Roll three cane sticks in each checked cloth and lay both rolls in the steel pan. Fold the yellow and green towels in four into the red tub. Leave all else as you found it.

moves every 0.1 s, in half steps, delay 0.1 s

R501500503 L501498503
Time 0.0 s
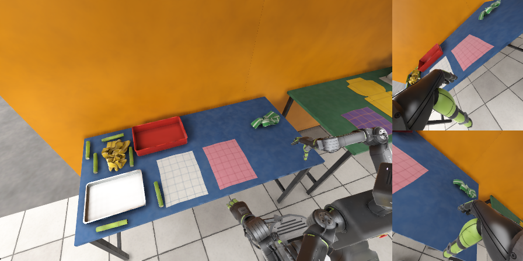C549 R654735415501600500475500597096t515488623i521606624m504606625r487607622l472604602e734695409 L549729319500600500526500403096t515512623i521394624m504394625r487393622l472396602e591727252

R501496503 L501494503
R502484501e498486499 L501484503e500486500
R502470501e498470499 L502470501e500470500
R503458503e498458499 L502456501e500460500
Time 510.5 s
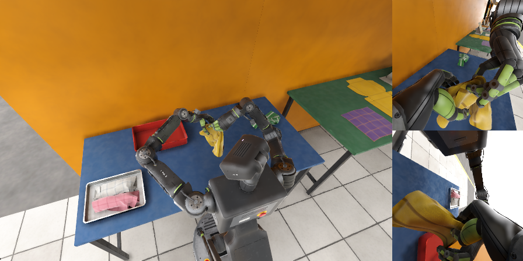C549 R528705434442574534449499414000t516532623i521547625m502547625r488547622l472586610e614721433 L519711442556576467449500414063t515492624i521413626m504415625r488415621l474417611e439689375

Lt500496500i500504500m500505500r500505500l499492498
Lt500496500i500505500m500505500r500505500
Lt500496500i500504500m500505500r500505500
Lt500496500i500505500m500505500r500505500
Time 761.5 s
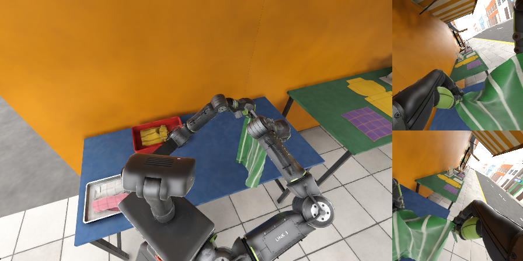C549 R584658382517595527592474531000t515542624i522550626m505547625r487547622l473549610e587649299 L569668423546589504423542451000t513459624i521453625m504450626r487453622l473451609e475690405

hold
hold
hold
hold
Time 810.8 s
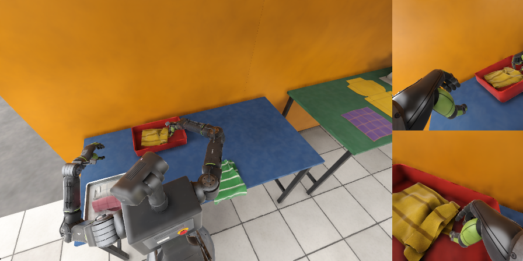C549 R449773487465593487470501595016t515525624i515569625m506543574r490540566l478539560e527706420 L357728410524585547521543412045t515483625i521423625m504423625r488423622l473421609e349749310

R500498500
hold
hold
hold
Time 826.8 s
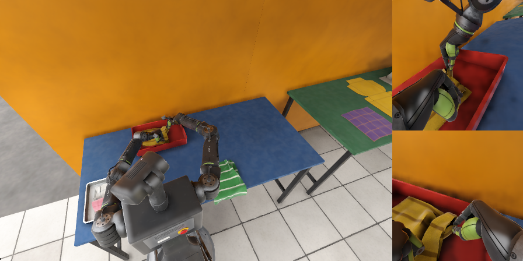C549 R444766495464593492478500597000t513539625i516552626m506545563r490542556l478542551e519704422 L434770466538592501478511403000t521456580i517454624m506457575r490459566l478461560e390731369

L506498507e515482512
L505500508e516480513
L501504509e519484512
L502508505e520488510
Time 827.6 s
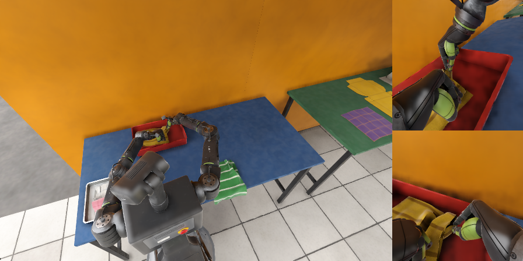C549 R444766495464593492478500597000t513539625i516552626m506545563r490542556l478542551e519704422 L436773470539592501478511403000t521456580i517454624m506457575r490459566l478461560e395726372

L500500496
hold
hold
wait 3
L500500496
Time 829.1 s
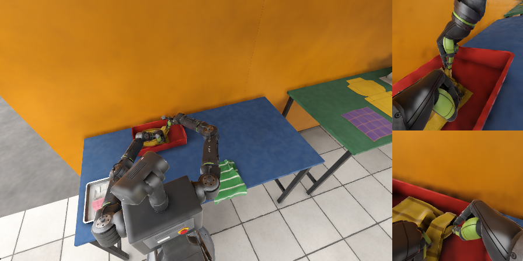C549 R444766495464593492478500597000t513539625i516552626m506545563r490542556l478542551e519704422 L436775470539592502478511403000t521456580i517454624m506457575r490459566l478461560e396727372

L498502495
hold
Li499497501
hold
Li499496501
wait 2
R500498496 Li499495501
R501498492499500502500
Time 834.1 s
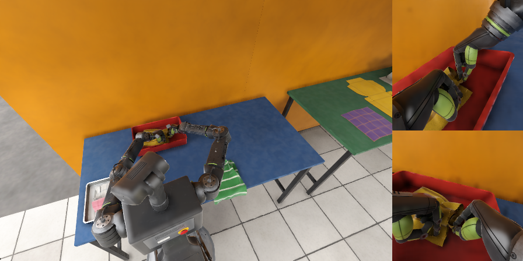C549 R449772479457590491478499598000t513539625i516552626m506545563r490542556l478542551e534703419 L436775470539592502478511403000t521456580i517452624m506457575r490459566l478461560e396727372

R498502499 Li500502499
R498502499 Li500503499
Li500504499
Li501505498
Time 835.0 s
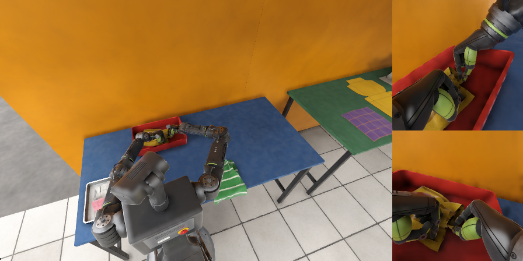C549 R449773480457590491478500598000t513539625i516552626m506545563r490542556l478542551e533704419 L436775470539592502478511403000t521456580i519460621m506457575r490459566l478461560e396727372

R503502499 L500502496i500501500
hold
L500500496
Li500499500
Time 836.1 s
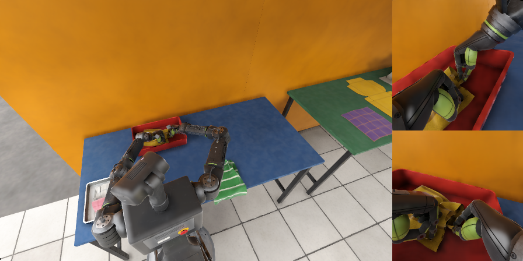C549 R449774480457590491478499598000t513539625i516552626m506545563r490542556l478542551e533704419 L436775470539592502478511403000t521456580i519461621m506457575r490459566l478461560e396727372

R499502497
hold
L498500495i499496502
R500502496t503513496
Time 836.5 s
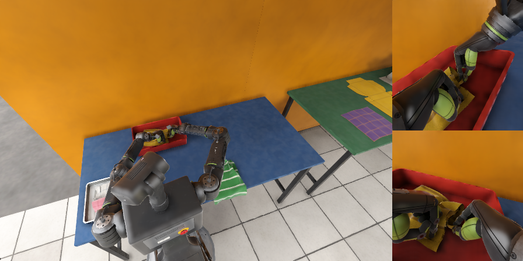C549 R449775480457590491478499598000t513539625i516552626m506545563r490542556l478542551e533705419 L436776470539592502478511403000t521456580i519461620m506457575r490459566l478461560e396727372

hold
Rt503514496i503486495r500501500 L499502497
Rt503516495i503484494
Rt503518494i503482493
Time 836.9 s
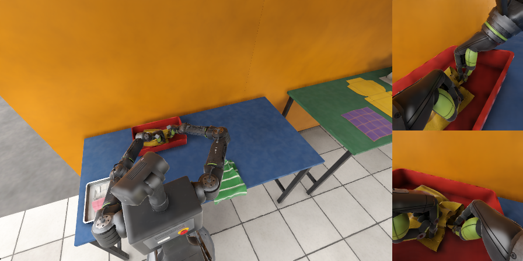C549 R449775480457590491478499598000t513539625i517552626m506545563r490543556l478542551e533705419 L436775470539592502478511403000t521456580i519460621m506457575r490459566l478461560e396727372

R499500497t501513495i500487495m500500501r500500501l500500501
Rt501500498i498501499m500499506r500500503l501499503 Li499496502
Rt501488499i498515500m500501508r500498508l501498507
Rt502486499i498521501m500499509r500498505l501498505
Rt501486500i497524499m500500506r500499503 Li499495502
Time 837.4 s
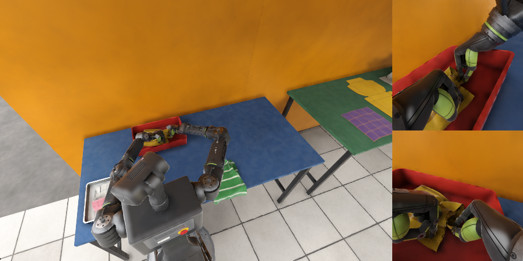C549 R449775480457590491478499598000t514536624i517553626m506544568r490542559l479541554e533705419 L436775470539592502478511403000t521456580i519460621m506457575r490459566l478461560e396727372

Rt500493500i498517497m500499504r500500502l500500502
Rt500498500i499510497r500500502l500500502 Li499494502
hold
Ri500499501r500500502l500500501
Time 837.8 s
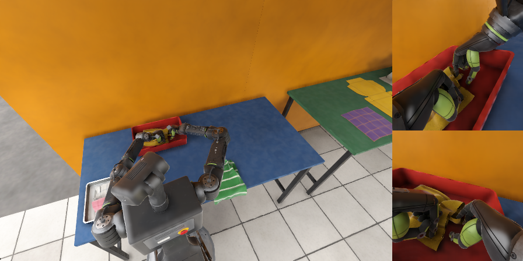C549 R449775480457590491478499598021t515523624i515575623m506544574r490541564l479540558e533705419 L436775470539592502478511403000t521456580i519460621m506457575r490459566l478461560e396727372

R499500497t499501500i500494502r500499501l500500501
Ri500493502r500499501 Li499496502
Rr500499501
Rt499502501i500495501 Li499497501
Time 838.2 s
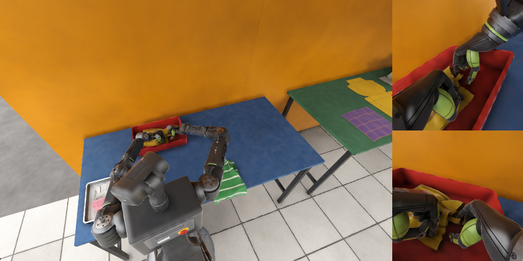C549 R449775480457590491478499598019t515524624i515572625m506543574r490540566l478539559e533705419 L436775470539592502478511403000t521456580i518459621m506457575r490459566l478461560e396727372

Rt500501500 Li499497501
R499502497 Li499498501
hold
Ri500498499 Li500499501
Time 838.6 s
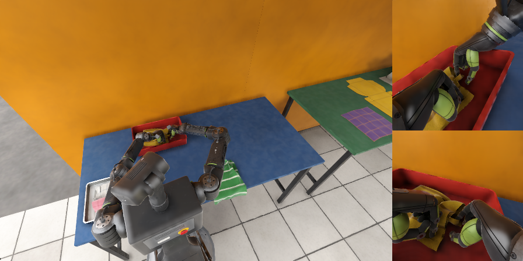C549 R449775480457590491478499598016t515525624i515568626m506543574r490540566l478539559e533705419 L436775470539592502478511403000t521456580i519459621m506457575r490459566l478461560e396727372

Rt500499500
hold
R500500496 Li500499500
Ri500501500
hold
R499498497i500502500 Li499499501
R501496498t500499501 Li499500501
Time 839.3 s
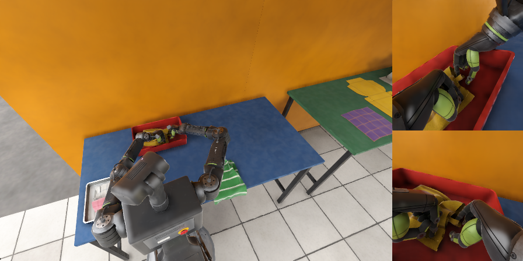C549 R449775480457590491478499598016t515525624i515568625m506544574r490540566l478539559e533705419 L436776470539592502478511403000t521456580i519460621m506457575r490459566l478461560e396727372

R504492500 L498500495
R509486499
R513478501 Li500501499
R511474504
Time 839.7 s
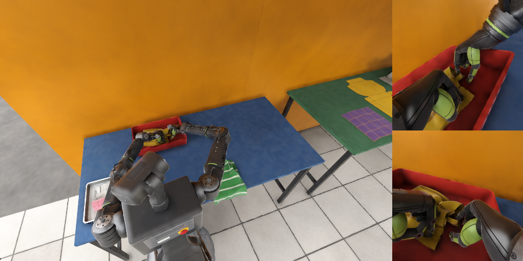C549 R451773480457590491478500598017t515524625i515569625m506544574r490540566l478539559e534704419 L436775470539592501478511403000t521457580i519460621m506457575r490459566l478461560e396727372

R510474508t500500499 Li500500499
R507474509 Li499496501
R505474510 L500500496i499496502
R502476511
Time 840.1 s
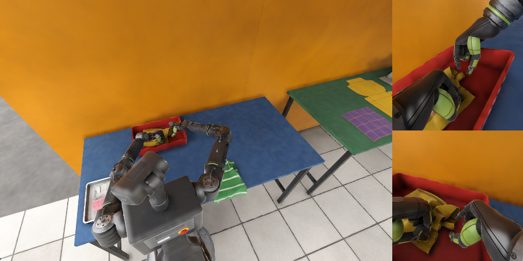C549 R453768483457590491478499598017t515524624i515569625m506544574r490540566l478539559e536702418 L436776470539592501478511403000t521456580i519461620m506457575r490459566l478461560e396727372

R501478513 L500502496
R499480514
R497482514
R498486510 L500500496
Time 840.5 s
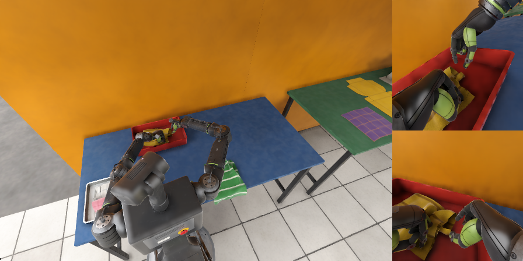C549 R453764486457590491478500598017t515524624i515569625m506544574r490540566l478539559e535701419 L436776470539592502478511403000t521456580i519461621m506457575r490459566l478461560e396727372

R500490506
R499494502 L500502496i499496502
hold
hold
L497488497i499495502
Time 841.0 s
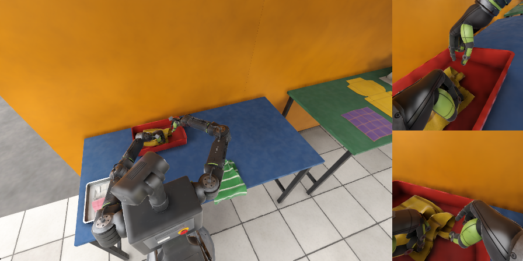C549 R453763488457590491478500598017t515524624i515569625m506544574r490540566l478539559e534701419 L436776470539592502478511403000t521456580i519461621m506457575r490459566l478461560e396727372

L495476496
L490462494i499496501e474478501
L485452490500500500500i499496502e465468501
L475450486e462470498
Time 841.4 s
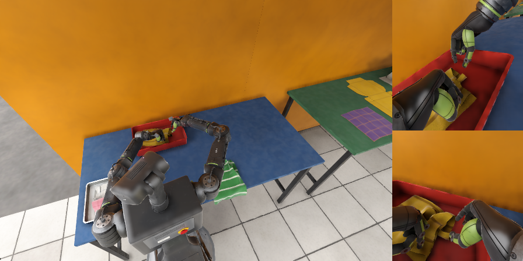C549 R453763488457590491478500598017t515524624i515569625m506544574r490540566l478539559e534701419 L435771470538592502478511403000t521456580i518456623m506457575r490459566l478461560e393725372

L472454485e464476494
L465458484
L463460485
L461462485500496500500
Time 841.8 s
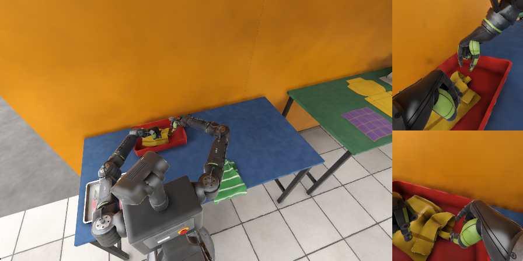C549 R453763488457590491478500598017t515524624i515569625m506544574r490540566l478539559e534701419 L427761467538592502478511403000t521456580i517452624m506457575r490459566l478461560e381719370

L460466482502492501500
L459468480503488503500
L457470479503484503500
L457472479506482502500
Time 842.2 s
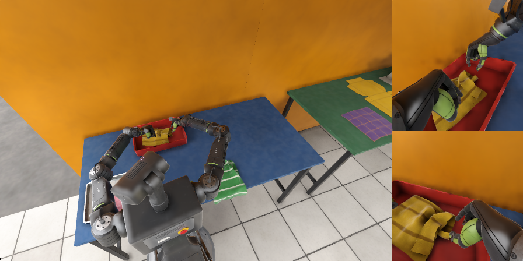C549 R453763488457590491478500598017t515524624i515569625m506544574r490540566l478539559e534701419 L419754464536593506485512402000t521456580i517452624m506457575r490459566l478461560e371716365

L457474479506482502500
L455476478503482503500
L455478478503484503500
L461482478503486503500
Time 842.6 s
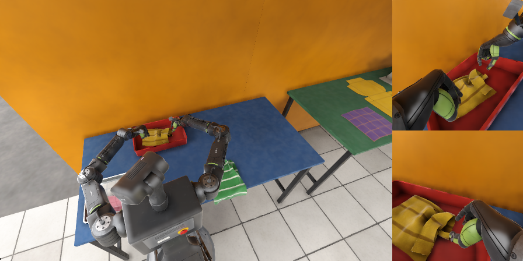C549 R453763488457590491478500598017t515524624i515569625m506544574r490540566l478539559e534701419 L410749461533593513497515401000t521456580i517452624m506457575r490459566l478461560e364714360

L466486482503488503500
L473490485502492501500
L481494488502494501500
hold
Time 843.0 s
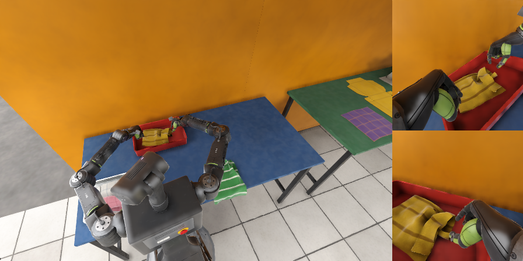C549 R453763488457590491478500598017t515524624i515569625m506544574r490540566l478539559e535701419 L402746457530594518506517402000t521456580i517452624m506457575r490459566l478461560e358713355

L497498497
hold
hold
R501498496500498500500t500493500i500507500
R504500495
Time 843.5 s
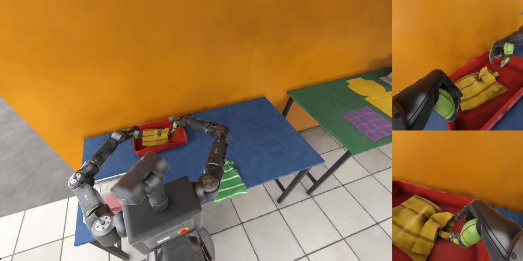C549 R453763488457590491478500598017t515524624i515569625m506544574r490540566l478539559e534701419 L401746457530594519507517402000t521456580i517452624m506457575r490459566l478461560e357713354

R508504495499496502500
R511504494499496504500
R513504494499496504500
R512504492499494504500
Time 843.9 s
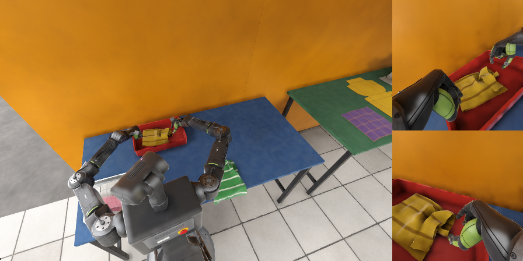C549 R455764487456589489476500597027t515517624i515576625m506544574r490540566l478539559e536702418 L401746457530594519507517402000t521456580i517452624m506457575r490459566l478461560e357713355

R512506492499494504500
R513506494500496504500
R513508494499496504500
R511510494l500499500
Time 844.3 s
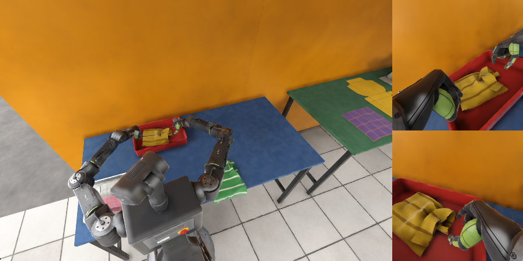C549 R457765486454588487472499596028t515517624i515576625m506544574r490540566l479539559e539704417 L401746457530594519507517402000t521456580i517452624m506457575r490459566l478461560e357713355

R508508495499498502500
R506504496499498502500
hold
hold
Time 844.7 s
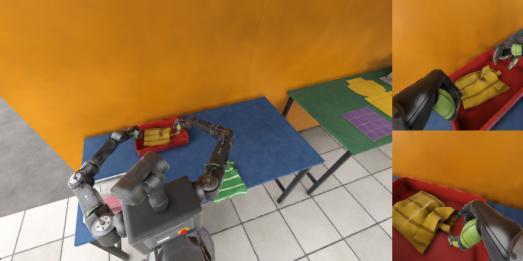C549 R459766485453587485469500595028t515517624i515576625m506544574r490540566l479539559e540706417 L401746457530594519507517402000t521456580i517452624m506457575r490459566l478461560e357713355

R501498496499500502500l501500501
hold
hold
hold
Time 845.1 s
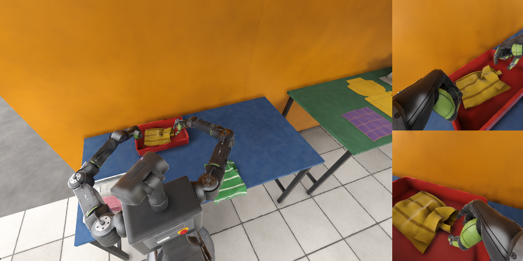C549 R459766485453587485469500595028t515517624i515576625m506544574r490540566l480539560e541706416 L401746457530594519507517402000t521456580i517452624m506457575r490459566l478461560e357713355

R498496495499500497500t500505500i500496500l499500500
R496494494500500496500
R491488490499500491500i500496500
R489486485499500485500t500504500i500496500
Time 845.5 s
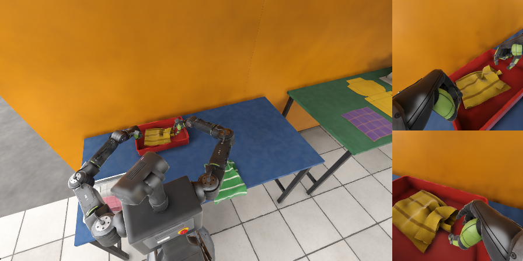C549 R459766485455588484469501595023t515520624i515573625m506544574r490540566l479539560e540706417 L401746457530594519507517402000t521456580i517452624m506457575r490459566l478461560e357713355

R486484486499500480500
R486488486498500478500t500503500i500496500
R485494488496498477500t500503500i500496500
R485500490492498476500t500503500
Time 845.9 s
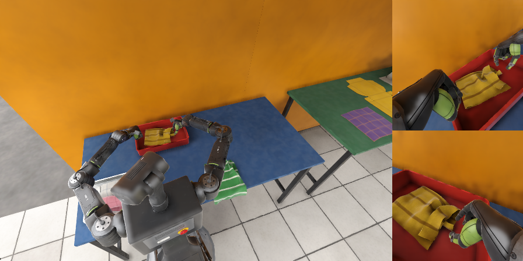C549 R457764483467593483470506595018t515524624i516570625m506543574r490540566l478539560e536700418 L401746457530594519507517402000t521456580i517452624m506457575r490459566l478461560e357713355

R488504493493498478500t500503500i500496500
R491506495496498483500t500503500i500496500
R495506496497498490500t500504500
R497502497498498493500i500496500
